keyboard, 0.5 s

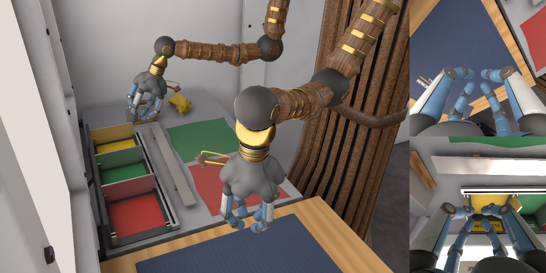R -271 667 1205, -42 89 -16, -34 -32 -88, 28, tips 0 -24 178, 24 0 179, 0 24 178, -24 0 179. L 89 585 564, 0 100 0, -48 0 88, 28, tips 0 24 179, 23 0 179, 0 -23 178, -23 0 178. Base. Camera 794, -1 54 84, 100 2 0

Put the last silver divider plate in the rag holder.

R> a5 r1 w119 k3 j7
